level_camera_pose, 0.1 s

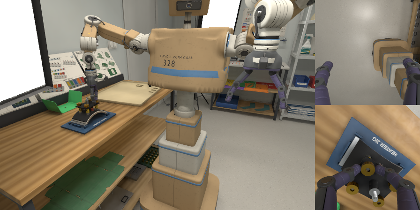R -363 361 968, 0 100 -1, 11 -1 -99, 24, tips 0 -20 146, 0 21 147. L 291 201 512, 0 100 0, -90 0 43, 126, tips 0 75 146, 0 -74 147. Base. Camera 485, -1 38 93, 100 2 0
R409590492500600499511499401024t500500500i500500500 L573550378500600500410500543126t500500500i500500500 B500500500

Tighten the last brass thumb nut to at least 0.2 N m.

R410591492500600499558499419027t500499500i500501500
